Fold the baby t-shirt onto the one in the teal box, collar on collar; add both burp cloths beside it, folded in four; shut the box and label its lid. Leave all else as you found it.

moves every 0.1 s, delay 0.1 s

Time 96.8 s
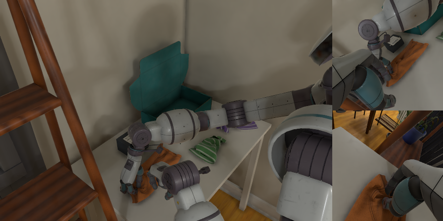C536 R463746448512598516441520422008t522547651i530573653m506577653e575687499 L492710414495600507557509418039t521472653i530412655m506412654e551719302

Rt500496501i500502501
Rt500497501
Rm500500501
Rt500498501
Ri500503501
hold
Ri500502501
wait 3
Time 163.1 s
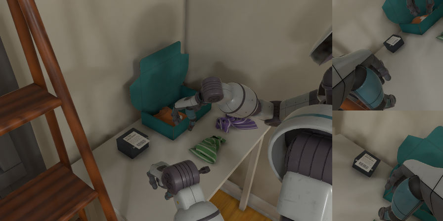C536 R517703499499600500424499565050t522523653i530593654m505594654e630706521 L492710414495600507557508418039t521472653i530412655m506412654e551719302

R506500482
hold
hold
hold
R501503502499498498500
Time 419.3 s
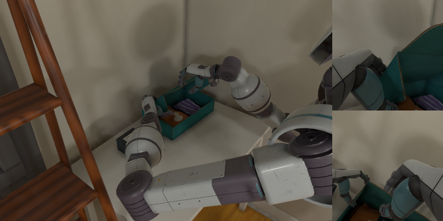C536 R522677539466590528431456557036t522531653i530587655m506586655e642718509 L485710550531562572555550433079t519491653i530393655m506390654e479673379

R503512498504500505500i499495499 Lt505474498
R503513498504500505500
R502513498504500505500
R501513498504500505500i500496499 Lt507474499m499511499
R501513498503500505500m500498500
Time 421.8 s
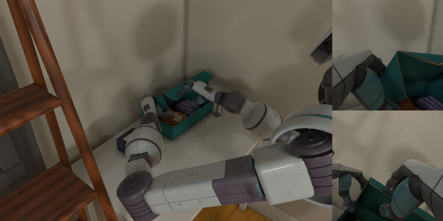C536 R521691538442566548449425542034t522531653i530585655m506585654e665732484 L485710550531562572556550434079t522491653i529393655m505390654e479673379

R494514504504500506500
R494513505504500506500m500500502e499507480
R493512505504500506500e497506480
R493512506504500506500 Lt502476498
R493511506503500505500m500502501
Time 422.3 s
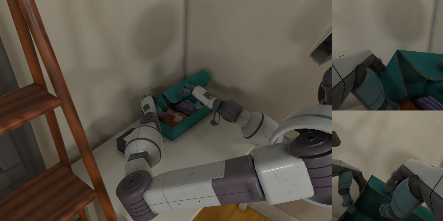C536 R518696540435555553458416535033t522531653i530585654m506583654e666736472 L485710550531562572556549433078t524490653i529393655m505390654e478673379

R494510505503500504500 Lt500476498
R494508504502500503500m500503501
R496506503501500502500
hold
R498502502m500503501 Lt498477498i501514500
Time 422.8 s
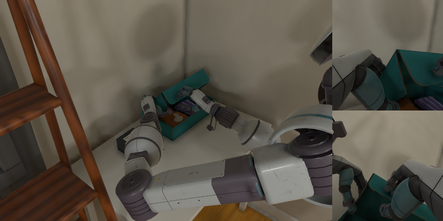C536 R516700542432547557464412530034t522531653i530585654m505584654e662738462 L485709550532562572556549433078t524489653i529392655m505390654e478672379

hold
hold
Rm501503501
Lt498480499i501513500
R499500500 Lt497482499i501512500m502510499
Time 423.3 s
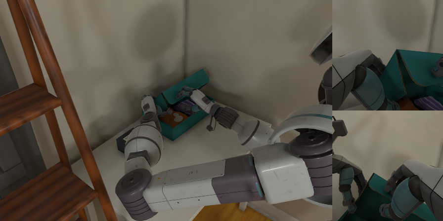C536 R516700542432547557464412530034t522531653i530585654m506586654e661738462 L485709550532562572556549433078t523489653i529392655m505390654e478671379

R499499499498499499500 Lt499491500i501506500m501505500
R499498497498499498500 L502501499t501500500i500501500m499500500
R499497497498500497500m500501501 Lt501500500i500499500m499499500
R500497498498500497500m500500501 Lt501501500i500499500m500499500
R500496498497499497500 L501502499
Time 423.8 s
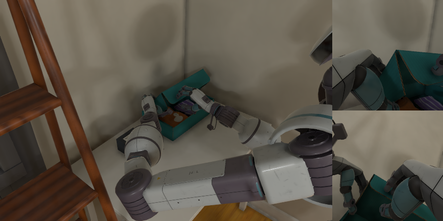C536 R516699541433550556462413532035t522531653i530585654m506587655e662738465 L485709549532562572556549433081t522491653i529390655m504388655e478671379

R499496499 Li500499500m500499500
R498496499498500498500m500499500 Lt500504500i500497500m500496500
R498496500498500497500 L500502500t499509500i501492500m501492500
R498495500498500497500 L499502500500501500500t499506500i501495500m501497500
R499495501498500498500m500499500 L498501500500503500500t499506500i501495500m501497500
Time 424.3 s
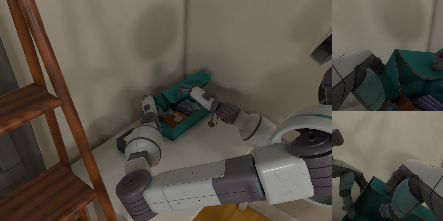C536 R516696540435554554458416534035t522531653i530585654m506586655e663736471 L486710549532562571555549433094t522497654i529384655m505382655e478672379

R499495501 L497501500499506500500t499504500i500497500m501498500
R499493502 L496501499499509500500t499506500i500495500m501495500
R499493502m499499500 L495501498499512500500t500504500
R499495502 L494501498499512500500t500504500i500498500m500497500
R499497501 L494501499499512500500m500499500
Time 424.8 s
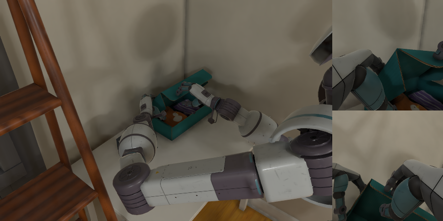C536 R516693540436555553457417535034t522531653i530585654m506585655e662735475 L484711548542563565544548424107t521505653i530377655m506377655e476667381

L495502500499512500500t500501500i500501500m500501500e498489512
L495500501499512500500e499491514
L495501501498512500500e500491516
Rm501500499 L494500502499510501500e501492517
L496500502499508500500e502494514
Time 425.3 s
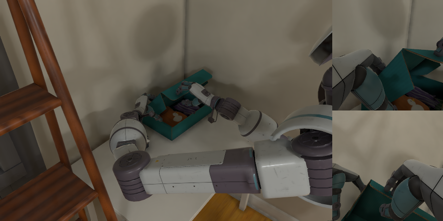C536 R516692540436555553457417535034t522531653i530585654m505585655e662735476 L482711548555565552525547415109t521506653i530378655m506377655e475660390

L498500501499505500500
hold
Rm500499500
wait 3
Rm500499501
L500501501
hold
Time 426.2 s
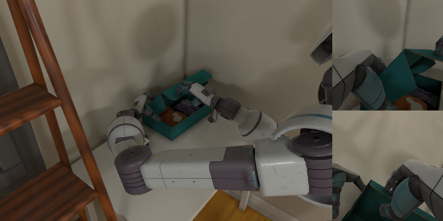C536 R516692540436555553458417535034t522531653i530585654m506585654e662735476 L481711548557566549521546414109t521506653i530378655m506377655e476659392

Rm500499500
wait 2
R501501498 L500501500
R503500496
R505499494 L501502500
R506499494499501500500 L502501500
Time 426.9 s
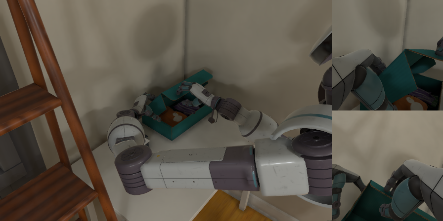C536 R517692540436555553457417536034t522531653i530585654m506585655e662735475 L482712549557566549521546414109t521506653i530378655m506377655e476660393

R505501495m500499499e504500497 L503502499501500501500
R503502496e504500499 L502502499
R502506498500500499500e504501497 L502502499
R501509499e503502494 L502502499
R501511500e504501493 L501502499
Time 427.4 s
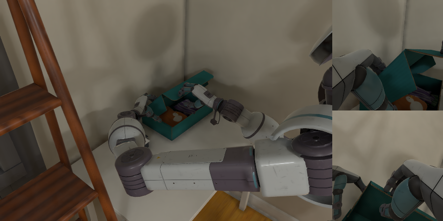C536 R519693537437556553457417537034t522531653i530585654m506585654e664736473 L483712548557566550521547414109t521506653i530377655m506377655e476661392

R501513500e504501493 L502502499
R500513499 L502502499
R500512499499500499500 L502503498
R500511499 L501503499501500501500
R501511499m500500501 L501503499
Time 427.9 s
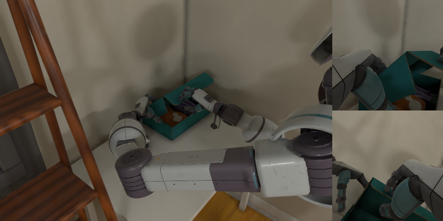C536 R519699536437557553457418537034t522531653i530585654m506585654e666737469 L483713547557566550521547414109t521506653i530377655m506377655e476661391

R500511499 L502504499
R500510500m500501501 L501503498
R499510500499500499500 L501503499
R499511500 L501503499
R499511501m500502501 L501503499500500501500i500501500
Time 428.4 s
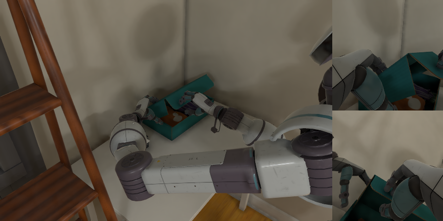C536 R520704536438557553456418537034t522531653i530585654m506584654e668737465 L484715547556566550521548415109t521506653i530377655m506377655e477663390

R499511501 L501504499m500502500
R499511501499500499500 L502503499
R499511501m500502501 L502504499
R498510501 L501504499501500500500
R498511501 L501504498
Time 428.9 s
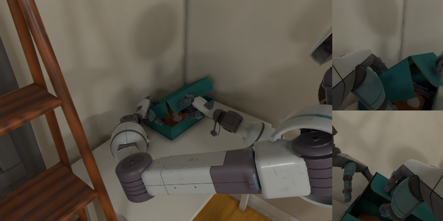C536 R520710535438558553456419538034t522531653i530585654m506584654e668738461 L485716546555566551520548415109t521506653i530378655m506377654e477665389

R498511501499500499500m500503501 L501504498
R498511501 L501503499500501501500m499503500
R498511502 L501504499
R498511502499499499500 L502504499m500504500
R498511502 L502504499500500500500
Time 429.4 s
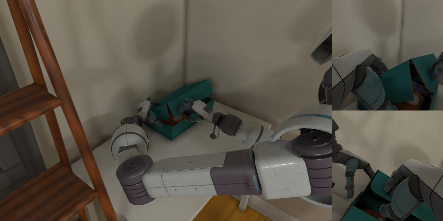C536 R520714535439559552455419539034t522531653i530585654m506585654e668738459 L485718545555566551519550415109t521506653i530378655m505376654e477666388

R497511502499500499500 L501504499m501505500
R497512502m500504502e500500501 L501505499501500501500
R497510502i500500501e500499503 L501505499
R498508502e500500502 L502505499m500505501
R498506502499500499500e499500502
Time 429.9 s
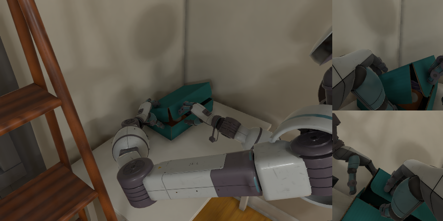C536 R519720536439560552454420539034t522531653i530585655m506585655e668739458 L486720545554566552519551416109t521506653i530378655m506377654e478668387

Re499500503 L501503499
hold
R498501502 Lm501505501
Lm501506501
hold
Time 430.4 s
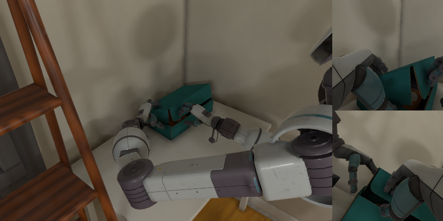C536 R519721536440561551454421540034t522531653i530584655m506585655e668739458 L486720544554566553519551416109t521506653i530378655m505377654e478668387

R498501503i500502500
R497503503 L501503500
R497504503m500503501 L501504500
R497505503 L501504500
R497506503 L501504500m500507501
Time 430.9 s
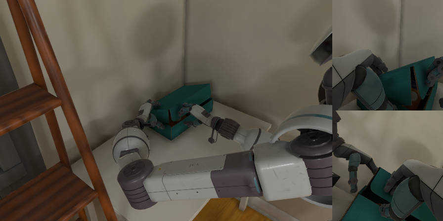C536 R519722536440561551454421540034t522531653i530585655m506585655e668739458 L486720544554566553519551416109t521506653i530378655m506377655e478669387

R497506503 L502505500
R497506503 Lm500507500
Rm500504501 L501504500
R498502502
Ri499502500
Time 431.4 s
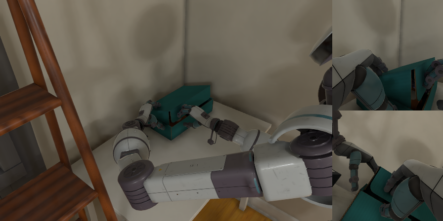C536 R518725537440561552454421540034t522531653i530585655m506585655e667739456 L487721544554566553519551416108t521506653i530378655m506377654e479670387

hold
hold
R498502502 L501503500
R498503502 L501504499m500507501
R498505502i501501501 L502505499
R498506502 L502505499
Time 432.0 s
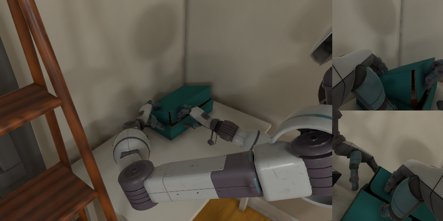C536 R519726537440561552454421540034t522531653i529586655m506585654e667739455 L487722544554566553519551416109t521506653i530378655m506377654e479670387

R498507502 L502506499
R498507502 L501506499
R497506502i500501500 L501506500
R497505502m500504501 L502505500m500509501
hold
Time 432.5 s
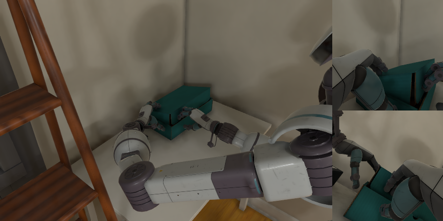C536 R519728537440560552454420540034t522531653i530586655m506585654e666739453 L487723544554566553519552417109t521506653i530378655m506376654e479671387

Ri500499500
Rm500505501
L501504500m501510500
hold
R499500500
R501499499 L501504500m500511501
R503498497 L500505500
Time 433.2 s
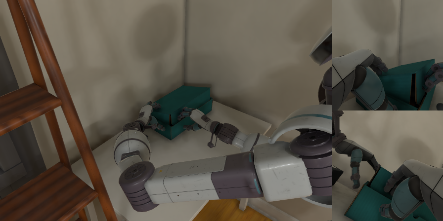C536 R519729536440561552454420540034t522531653i530584655m506585654e667740452 L487723544554566553519552417109t521506653i530378655m506376654e479671387

R505496496 L500506500
R505495496 L500506500
R503492498499500499500t500502500i500498500m500498500 L500505500m499510500
R501488500496503496500t500501500m500498499e502497522 L500505500
R501484502494506493500t500506499i500495499m500496499e496496527 L500507500
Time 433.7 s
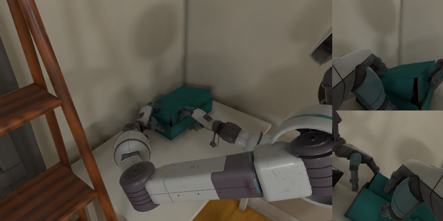C536 R521726534441562551453422541034t522532653i530584655m506588655e669739453 L487724544554566553519552417108t521506653i530378655m507379655e480672387

R501480503493507492500t500501500i500498500 Lm498509500
R502478504492506492500t500503500i500498500m500495500 L501507499m498508500
R503478505492506492500i500499500m500495500 L501506499m498507500
R503479507492507492500t500504500i500497500m500495500 L501507499m498507501
R503484508492506492500t500501500i500499500m500498500 L500506499m498507501
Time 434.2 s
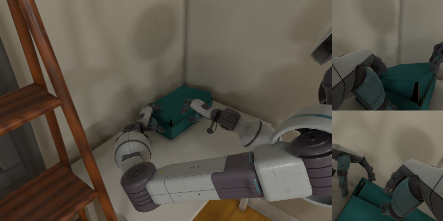C536 R523716536456576548449435557025t522536653i530580655m506582654e664738465 L487726544554566553519552417107t521506653i530378655m507379654e480673387

R503490509492505492500t500505499i500495499m500499499 L500506499m498506501
R503494511492504492500t499500500i500498500m500499500
R502496515492504493500t499503500i500496500m500496500 L500505500
R501497520491503493500e479493522 L500504500m498505500
R500498523491502493500t500503500i500496500m500495500e479491526 L500505500
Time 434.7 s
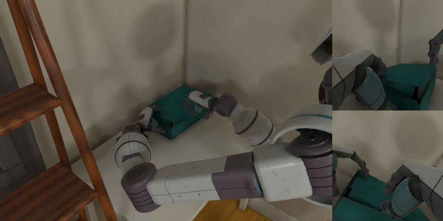C536 R525712542470587538447452570017t521539653i530575655m506578654e651736472 L487727544554566553518552417107t521506653i530378655m506380655e481673387

R499498527491502493500t500503500i500497500m500495500 L500506500
R498499529491503492500t500503500i500496500m500495500 Lm498505500
R498498532491503492500t500503500i500495500m500495500 Lm498504500
R497498533491502493500t500504500i500495500m500495500
R498499529493502495500i500494500m500495500 L499504500m498503500
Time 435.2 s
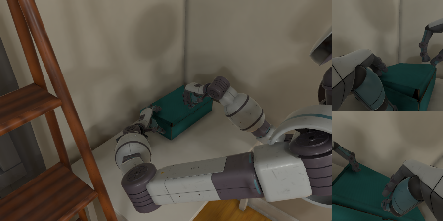C536 R526711557483596523446471579005t521544653i530569655m506570654e640731486 L487728543554566553518552416107t521506653i530378655m506379655e481674387

R499500521495501496500t500504500m500495500
R500500511t500504500
Rt500504500 Lm498503500
Rt500504500 L500502500
Rt500505498i500495498m500498499 Lm498502501
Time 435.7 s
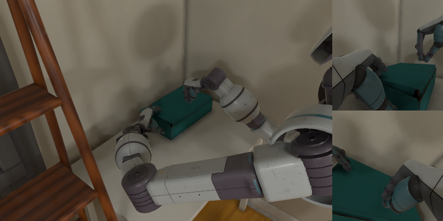C536 R526711564488598517445479581000t521549653i530565655m506564654e634726493 L487728543554566552518552416108t521506653i530378655m506379654e481674388

R499501500t500505498
R499504500t500502499i500497499m500499500
R500507500 Lm498502500
R501511499
R501513499
R501513499
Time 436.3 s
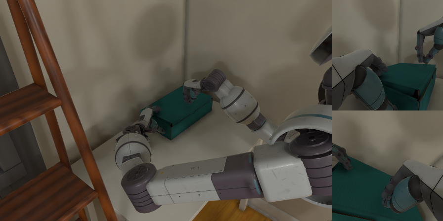C536 R526714563488598517445479581000t521549653i530564655m506563654e636728491 L487728543554566552518552416108t521506653i530378655m505378655e481674387

R501511499 Lm499502500
R501510499
R501510499
R500509500
R500508500
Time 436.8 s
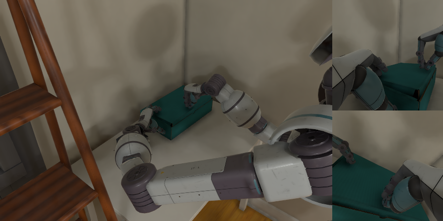C536 R527720563488598517445479581000t521549653i530564655m506563654e638729489 L487728543554566552518551416108t521506653i530378655m505378654e481674387

R500507500 Lm499501500
R500507500
R500506500
R500506500t501506498i500495498m500499499 Lm501499500
R500505500t502514495i499490496m500496498
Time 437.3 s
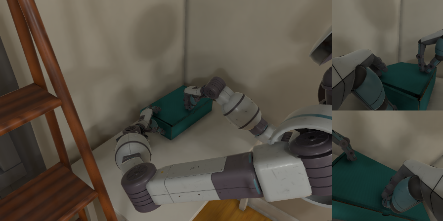C536 R527723563488598517445479581000t521549653i530564655m506563654e639730488 L487728543554566552519551416107t521506653i530378655m504379654e481673388

Rt503522491i499485493m501494496 Lm501499500
R500502500t502515494i499489495m501497498
Rt501506498i500495498m501500500
Rt500499500i500499500m499502501
Rt500498500i500499500
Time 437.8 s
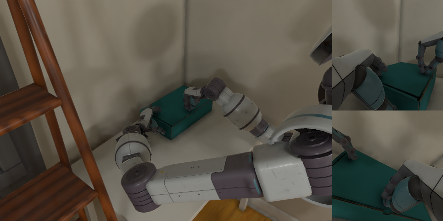C536 R527724563488598517445479581000t521552652i530564655m507562653e639730487 L487728543554566552519551416108t521506653i530378655m505378654e481673388

hold
R500502500t501503499i500496498m500499500
R500504500t502511496i500491496m501496499
R500505500t503519492i499486494m501494497
R500504500t502513495i499491496m500497498
